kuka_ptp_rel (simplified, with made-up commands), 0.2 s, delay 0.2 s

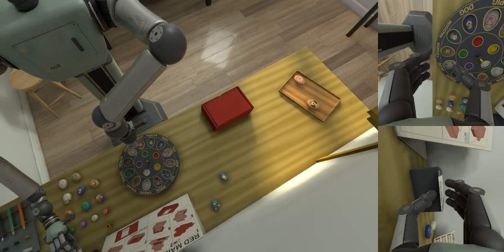R joints 41 48 -92 56 47 10 85, 722 -388 77, 96 29 -5, 5 -1 100, 17, tips 0 -19 144, 23 17 146, 0 16 147, -23 17 146. L joints 108 15 -120 112 -60 17 5, 406 49 157, -17 0 -98, 98 1 -17, 46, tips 0 33 145, 23 -31 146, 0 -31 147, -23 -31 146. Torso joints 772. Base. Camera 757 190 976, -31 13 -94, 47 88 -4

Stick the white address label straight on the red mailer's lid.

R: PTP_REL {A1 0.02, A2 -0.09, A3 0.03, A4 -0.14, A5 -0.05, A6 0.04, A7 0.02}
R: GRIP(4.2)
R: SET_thumb({thumb_x 0.0, thumb_y 1.6, thumb_z 0.0})
R: SET_index({index_x 0.0, index_y -2.6, index_z 0.0})
R: SET_middle({middle_x 0.0, middle_y -2.7, middle_z 0.0})
R: SET_ring({ring_x 0.0, ring_y -2.3, ring_z 0.0})
L: GRIP(46.2)
